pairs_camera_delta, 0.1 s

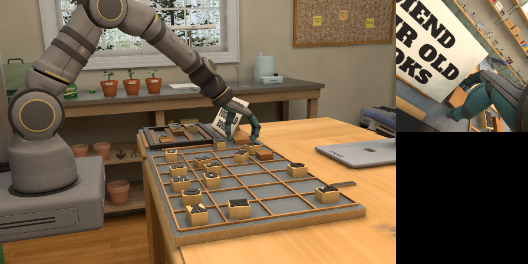R 123 14 1039, 3 97 23, 100 -5 7, 53, tips 13 7 105, 17 72 105, 3 72 106. Base. Camera 297, -4 -97 -23

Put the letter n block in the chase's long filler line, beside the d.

position x=+0 y=+0 z=+0 grip=-6 thumb thumb_x=+0 thumb_y=+4 thumb_z=+0 index index_x=+0 index_y=-5 index_z=+0 middle middle_x=+0 middle_y=-4 middle_z=+0
